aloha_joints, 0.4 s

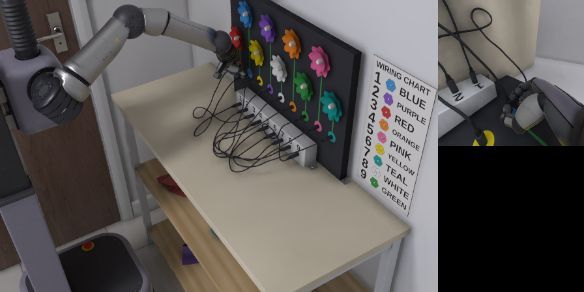R joints 123 -15 -12 68 -118 35 35, 675 -75 119, 62 -29 -73, 0 93 -37, 3, tips 15 27 90, 16 47 92, 6 38 53, -8 37 47. Torso joints 725. Base. Camera -100 -1367 1013, 36 70 -62, 87 -50 -6
[2.151, -0.256, -0.208, 1.181, -2.061, 0.618, 0.620, 0.03, 0.015, 0.027, 0.090, 0.016, 0.047, 0.092, 0.006, 0.038, 0.053, -0.008, 0.037, 0.047, 0.725, 0.000, 0.000, 0.000]

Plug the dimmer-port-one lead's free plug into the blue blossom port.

[2.122, -0.258, -0.225, 1.126, -2.092, 0.638, 0.665, 0.00, 0.016, 0.032, 0.088, 0.016, 0.042, 0.089, 0.006, 0.038, 0.053, -0.008, 0.037, 0.047, 0.725, 0.000, 0.000, 0.000]
